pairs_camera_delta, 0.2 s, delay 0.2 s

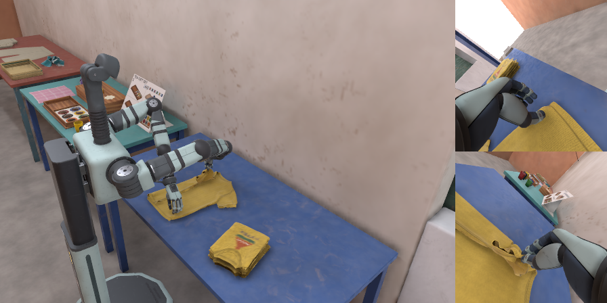R -101 82 1899, -16 84 52, -53 -52 68, 0, tips 12 34 104, 18 42 105, 4 42 105, -11 38 102. L -252 265 1697, -7 92 39, -58 -36 73, 26, tips 12 -20 104, 18 -58 105, 4 -58 105, -11 -59 102. Base. Camera 1151, 2 -86 -51

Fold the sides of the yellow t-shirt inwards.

R: position x=-19 y=-44 z=+17 rotation rx=-0.8 ry=+0.3 rz=-0.5 thumb thumb_x=+7 thumb_y=+40 thumb_z=-28 index index_x=-3 index_y=-25 index_z=-15 middle middle_x=+1 middle_y=-14 middle_z=-8 | L: position x=+0 y=+0 z=+0 grip=-1 thumb thumb_x=+0 thumb_y=+0 thumb_z=+0 index index_x=+0 index_y=+0 index_z=+0 middle middle_x=+0 middle_y=+0 middle_z=+0 ring ring_x=+0 ring_y=+0 ring_z=+0 | base forward=+0 left=+0 turn_left=+0.0
